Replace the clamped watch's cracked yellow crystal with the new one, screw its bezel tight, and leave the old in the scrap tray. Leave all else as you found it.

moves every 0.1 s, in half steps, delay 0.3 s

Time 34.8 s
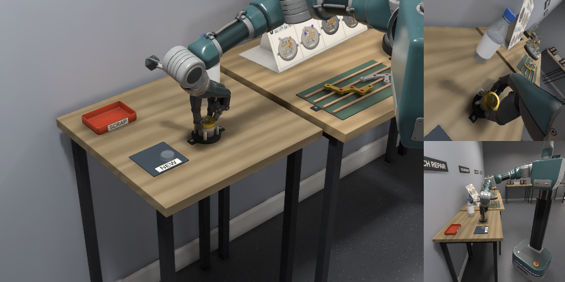C534 R498723610500600500553500585039t515519624i524574625m506573625r490540563l479539557e550655631

R502498499500496500500l500500498
R502498499500484500500r500501497l500501498
R502498499500462500500
R500498500500428500500e524476524
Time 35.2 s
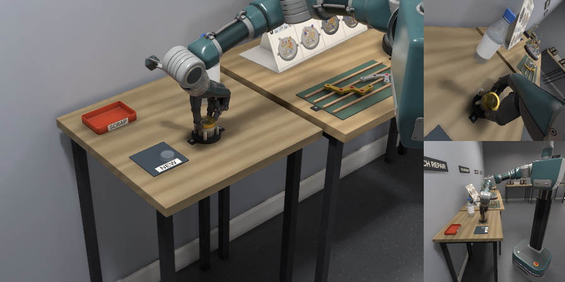C534 R498723611500600500553500585038t514519624i524573625m506573625r490540560l479539554e550655631

R500498500500400500500m500495499r499501499l500501499
R500496500500388500500
R500498500500384500500
R500498500500384500500i500494499r500502499l500501499e582468547
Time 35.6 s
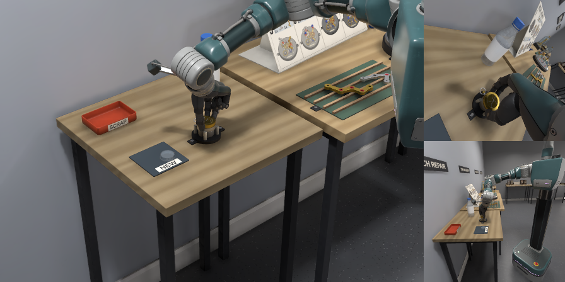C534 R498723611500600500528500596038t515519624i523573625m506572625r490541557l479540552e553653634

R499498498498384499500
R499498498498384499500
R501500498498386501500
R501500498498396501500e568478520
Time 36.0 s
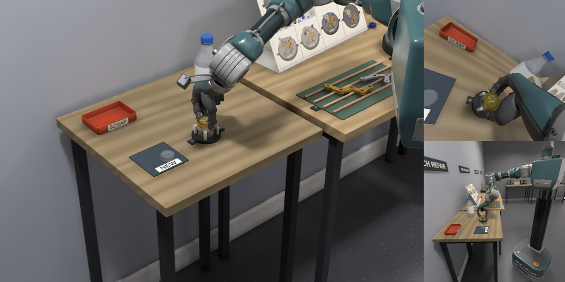C534 R498723611500600500449500586038t515519624i523572625m506572625r490542556l478541551e567647643

R502500499498408501500e543470513
R501500498498420501500t499515498i499493499
R502500499498434501500
R502500499498444499500
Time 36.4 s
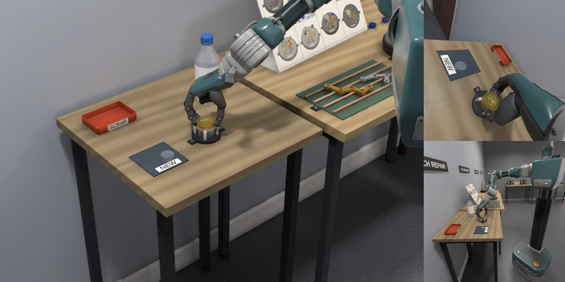C534 R498722610501600500403501524038t516519624i524573625m506572625r490543556l478542551e583642649

R502500499499448498500
R502500499500448500500
R501502498500448500500
R501502498499446498500e491518496
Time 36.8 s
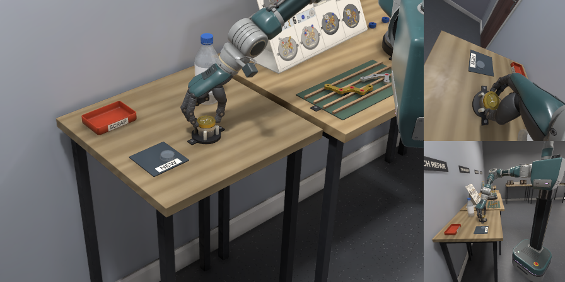C534 R498722610500600500403500475038t515520625i524574625m506573625r490543556l478542551e586638650

R501500498499444498500
R503500497498444499500e484532494
R503502495498430499500t498513497e472540489
R503502497498408499500
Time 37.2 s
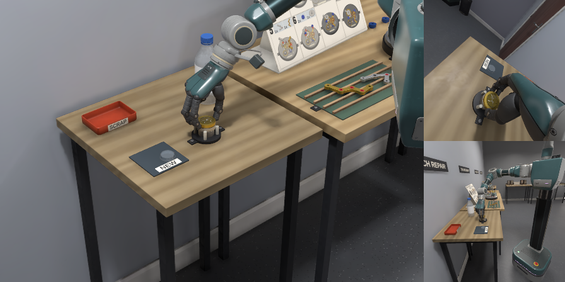C534 R497722610500600501419500441038t515520625i524574625m506573625r490543556l478542551e584638650

R503502497498392499500
R503500495499386498500e409522464
R503500495499384498500
R501498498499382498500t502514497m500493498
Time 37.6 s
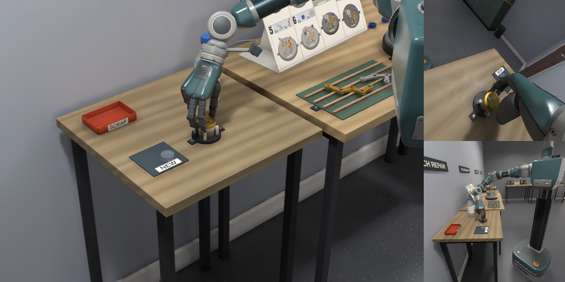C534 R497722611500600500458500409038t514520624i524574625m506574625r490543556l478542551e579645648

R503498497499382498500e409504445
R503498497502384499500e414490445
R501498498502398499500
R502498499501422498500
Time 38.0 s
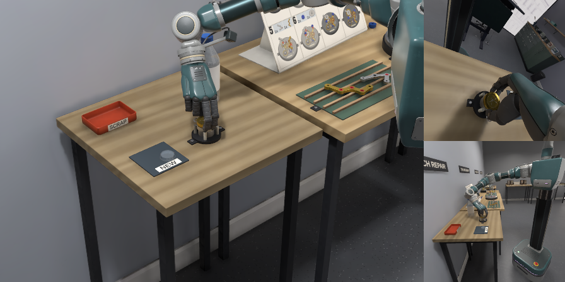C534 R497723610499600499538500407038t513520624i524573625m506573625r490543556l478542551e561649640

R502498499501452498500t500507499i499496499m500497499
R502498499502476499500t499500500i500499500m500500501
Rt500499500i500501500m500501500
R501498498502504499500t500499500i500502500m500502500
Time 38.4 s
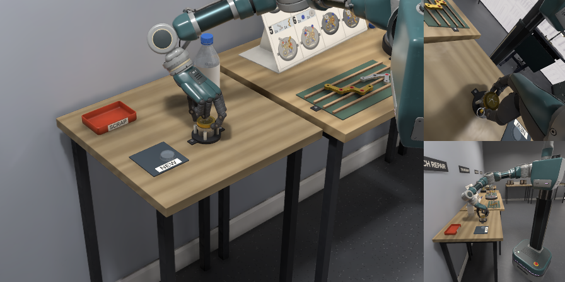C534 R497723610499600499589500454038t515519624i524573625m506573625r490543556l478542551e548648631

R501498498502520499500t500498500i500502500
R501498498502538499500t500497500i500503500m500503500
R504498499501562502500t500495500i500506500m500505500r500498503l500499503e527500523
R503500497501586502500m500505500r500497504
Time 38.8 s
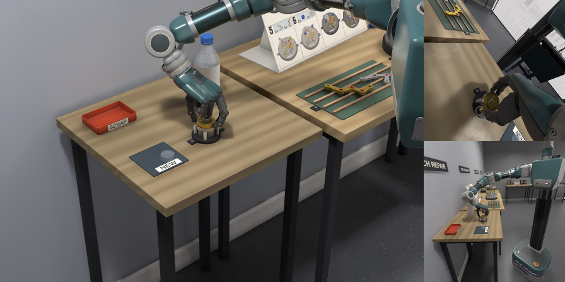C534 R498723610500600500593500463042t514517624i524575625m506574625r490543556l478542551e547648630

R502500499501602502500t501498500r500498506l501498506
R502500499501606502500l500499503e571496546
R502498499501608502500l500500503
R501496498501608502500r500500502l500500502
